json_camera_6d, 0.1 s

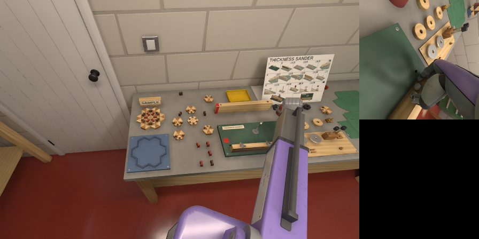R 546 117 895, -34 84 42, 92 21 33, 16, tips 15 23 121, 15 74 123, 6 34 82, -8 30 74, -18 31 66. Base. Camera 831, 0 -60 -80
{"arm": {"position": [0.546, 0.117, 0.895], "rotation": [-0.194, -0.497, 0.846, 0.919, 0.210, 0.334], "gripper": 0.016, "thumb": [0.015, 0.023, 0.121], "index": [0.015, 0.074, 0.123], "middle": [0.006, 0.034, 0.082], "ring": [-0.008, 0.030, 0.074], "little": [-0.018, 0.031, 0.066]}, "base": [0.000, 0.000, 0.000]}

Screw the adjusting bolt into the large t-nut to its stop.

{"arm": {"position": [0.546, 0.117, 0.895], "rotation": [-0.191, -0.498, 0.846, 0.919, 0.211, 0.332], "gripper": 0.017, "thumb": [0.015, 0.022, 0.121], "index": [0.015, 0.073, 0.123], "middle": [0.007, 0.036, 0.084], "ring": [-0.008, 0.031, 0.077], "little": [-0.018, 0.032, 0.069]}, "base": [0.000, 0.000, 0.000]}
